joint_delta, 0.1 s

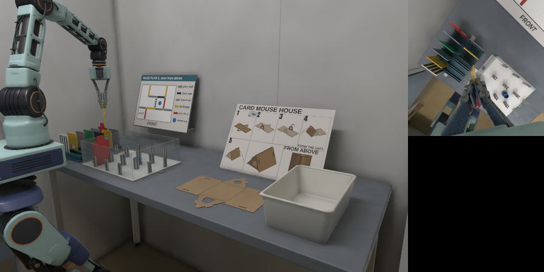R joints -33 17 -12 99 4 65 -34, 454 187 265, 0 0 -100, 81 -58 0, 3. Torso joints 354. Base. Camera -366 -1081 427, 77 60 -23, 61 -79 -2

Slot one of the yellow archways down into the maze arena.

R510506479493503501564497 B500500500
